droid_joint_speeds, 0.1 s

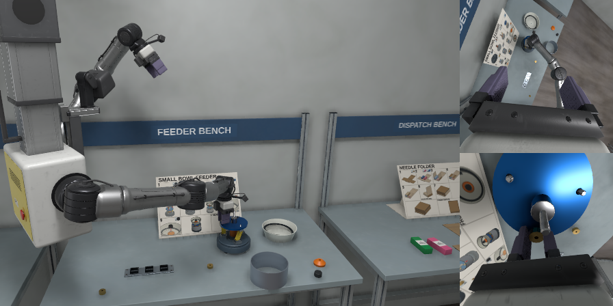R joints 80 9 -98 42 91 -77 -133, 688 -110 142, 0 0 -100, -23 -97 0, 23. L joints 135 18 -71 71 105 -99 52, 470 45 803, 50 -32 -80, -27 -94 20, 94. Torso joints 451. Base. Camera -278 -1267 922, 62 72 -29, 76 -65 2

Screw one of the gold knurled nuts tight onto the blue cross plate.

[-0.04, 0.03, 0.12, 0.05, -0.11, -0.03, 2.08, 1.00, 0.00, 0.00, 0.00, 0.00, 0.00, 0.00, 0.00, 0.00, 0.000, 0.000, 0.000, 0.00]
